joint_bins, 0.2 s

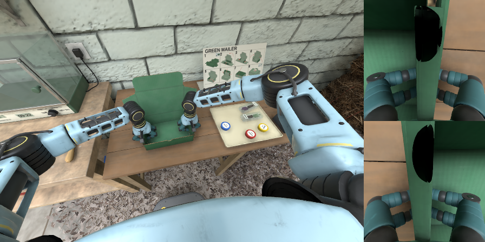R joints 92 27 -123 88 93 -57 -31, 481 -130 -1, 0 0 -100, -2 100 0, 3, tips 19 -11 107, 19 8 106, -19 8 107, -19 -11 107. L joints 68 30 -92 88 71 -77 -28, 474 108 -2, 0 -1 -100, -3 100 -1, 6, tips 18 12 107, 19 -10 106, -19 -11 106, -19 11 107. Torso joints 701. Base. Head -12 54. Camera 121 -15 592, 57 -12 -81, -21 -98 0

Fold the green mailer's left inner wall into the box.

128 129 129 130 128 128 128 3 128 122 131 128 136 134 128 137 134 128 119 134 128 129 128 130 128 127 129 17 128 131 129 128 123 130 128 123 130 128 133 130 128 128 128 128 128 128
